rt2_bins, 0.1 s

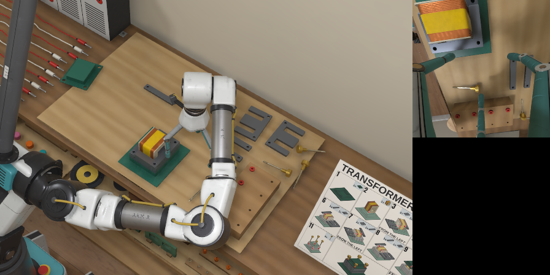R 523 -332 888, 3 2 -100, 80 -60 2, 132, tips 0 -73 200, 63 36 199, -62 36 200. Base. Camera -334 -905 2343, 51 31 -80, 59 -80 6

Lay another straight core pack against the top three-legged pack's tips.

0 145 121 126 130 125 117 39 128 128 128 128 128 128 128 128 128 128 128 128
